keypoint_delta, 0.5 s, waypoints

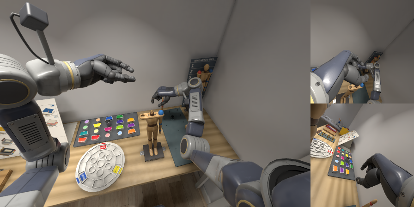R 7 483 513, -47 88 6, -88 -47 11, 15, tips 15 26 125, 15 68 125, 7 43 74, -10 41 66, -22 39 59. L -74 177 313, 89 42 19, 21 0 -98, 20, tips 15 -22 124, 15 -71 126, 7 -43 74, -10 -40 66, -21 -39 60. Base. Camera 1498, 0 69 73, 100 0 0

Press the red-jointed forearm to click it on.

R500500498496498500504502500t500500500i500500500m500500499r500500500l500500500 L500499499t500500500i500500499m500500500r500500499l500500500 B536500500
